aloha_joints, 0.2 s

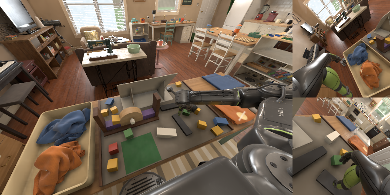R joints 82 71 -104 124 48 -99 135, 377 -391 869, 1 0 -100, 22 -98 0, 62, tips 15 8 125, 24 85 125, 7 85 126, -10 40 66, -21 39 59. L joints -12 85 69 120 97 -109 27, 296 414 1196, 0 0 -100, -100 0 0, 96, tips 15 12 123, 23 -106 124, 6 -106 125, -10 -40 66, -21 -39 60. Torso joints 408. Base. Head -20 45. Camera 97 -27 1385, 66 -24 -71, -34 -94 0
[-0.212, 1.481, 1.206, 2.099, 1.698, -1.898, 0.470, 1.00, 0.015, 0.012, 0.123, 0.023, -0.106, 0.124, 0.006, -0.106, 0.125, -0.010, -0.040, 0.066, -0.021, -0.039, 0.060, 1.435, 1.234, -1.815, 2.159, 0.845, -1.735, 2.349, 0.65, 0.015, 0.008, 0.125, 0.024, 0.085, 0.125, 0.007, 0.085, 0.126, -0.010, 0.040, 0.066, -0.021, 0.039, 0.059, 0.408, 0.000, 0.000, 0.000, -0.349, 0.785]

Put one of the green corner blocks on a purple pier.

[-0.212, 1.485, 1.207, 2.095, 1.700, -1.899, 0.470, 1.00, 0.015, 0.012, 0.123, 0.023, -0.106, 0.124, 0.006, -0.106, 0.125, -0.010, -0.040, 0.066, -0.021, -0.039, 0.060, 1.435, 1.185, -1.795, 2.043, 0.972, -1.808, 2.510, 0.65, 0.015, 0.008, 0.125, 0.024, 0.085, 0.125, 0.007, 0.086, 0.126, -0.010, 0.040, 0.065, -0.021, 0.039, 0.059, 0.406, 0.000, 0.000, 0.000, -0.348, 0.785]
